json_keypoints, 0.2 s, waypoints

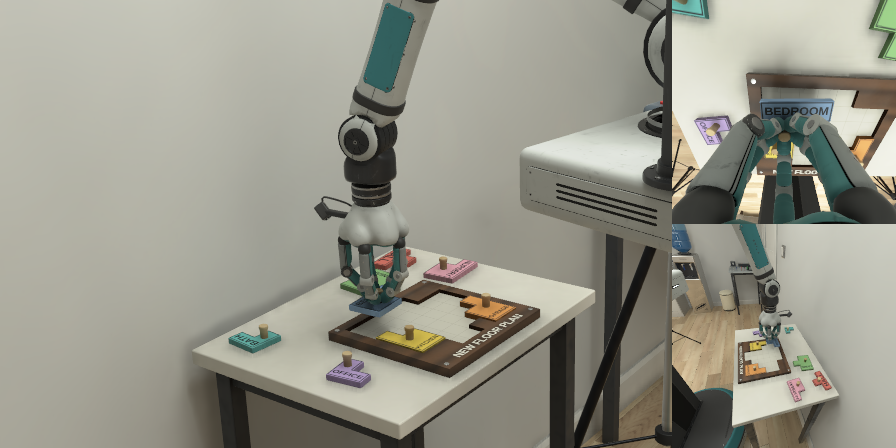R 492 189 75, 0 -1 -100, -63 -78 1, 9, tips 0 -11 146, 11 -3 146, 7 10 146, -8 11 146, -11 -4 147. Base. Camera -769 1166 752, 77 -55 -33, -60 -80 -6
{"arm": {"points": [492.5, 189.6, 194.6, 501.4, 199.7, 74.6, 483.4, 177.5, 74.7], "thumb": [0.0, -11.1, 146.4], "index": [11.0, -3.5, 146.2], "middle": [7.4, 10.4, 146.2], "ring": [-7.5, 10.7, 146.0], "little": [-11.1, -3.6, 146.5]}, "base": [0.0, 0.0, 0.000]}

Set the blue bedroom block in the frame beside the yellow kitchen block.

{"arm": {"points": [494.4, 194.7, 173.4, 500.4, 202.4, 53.4, 487.3, 187.3, 53.5], "thumb": [0.0, -4.7, 142.9], "index": [2.1, -0.6, 140.8], "middle": [2.1, 2.4, 140.9], "ring": [-2.2, 2.9, 141.5], "little": [-1.0, -0.6, 141.2]}}
